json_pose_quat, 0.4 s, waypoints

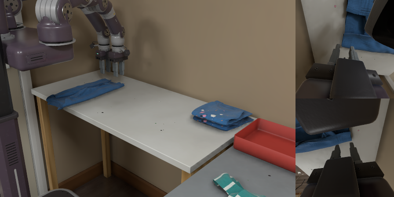R 537 21 80, -1 0 -100, 100 0 -1, 32. L 549 148 66, 0 1 -100, -100 0 0, 32. Base. Camera -561 -1235 624, 67 64 -38, 69 -73 0
{"right": {"position": [0.537, 0.021, 0.080], "rotation": [0.003, -0.707, -0.707, 0.006], "gripper": 0.032}, "left": {"position": [0.549, 0.148, 0.066], "rotation": [0.001, -0.707, 0.707, 0.004], "gripper": 0.032}, "base": [0.000, 0.000, 0.000]}

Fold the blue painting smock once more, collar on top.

{"right": {"position": [0.554, 0.024, 0.054], "rotation": [0.001, -0.707, -0.707, 0.003]}, "left": {"position": [0.550, 0.148, 0.041], "rotation": [0.002, -0.707, 0.707, 0.003]}}
